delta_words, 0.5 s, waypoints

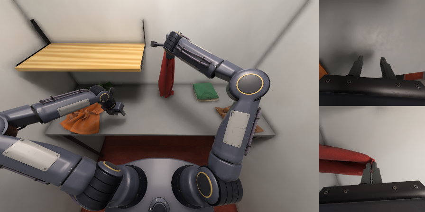R 59 297 676, 0 47 88, 0 -88 47, 3. L -255 580 386, 12 98 16, 98 -9 -17, 41. Base. Head 0 52. Camera 1468, 0 79 61, 100 0 0

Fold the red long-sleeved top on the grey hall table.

R left 5 down 28 near 11 tipnear 1 close 3 L right 0 B500500500 E501499
